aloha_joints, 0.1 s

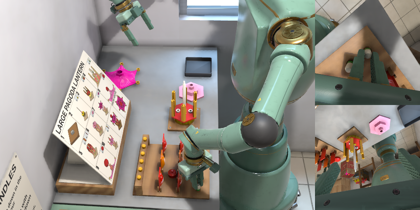R joints 96 30 -99 67 -96 118 30, 482 -170 296, -45 28 -85, -55 -84 2, 110. L joints 79 62 -122 105 85 -68 12, 338 377 36, -7 13 -99, 87 49 0, 13. Torso joints 422. Base. Camera 474 1182 1220, -2 -72 -70, -100 7 -5
[1.386, 1.077, -2.134, 1.829, 1.479, -1.187, 0.216, 0.12, 1.676, 0.529, -1.724, 1.171, -1.670, 2.065, 0.518, 1.00, 0.422, 0.000, 0.000, 0.000]

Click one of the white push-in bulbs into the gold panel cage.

[1.411, 1.096, -2.132, 1.857, 1.497, -1.217, 0.221, 0.00, 1.676, 0.530, -1.723, 1.173, -1.670, 2.065, 0.519, 1.00, 0.422, 0.000, 0.000, 0.000]
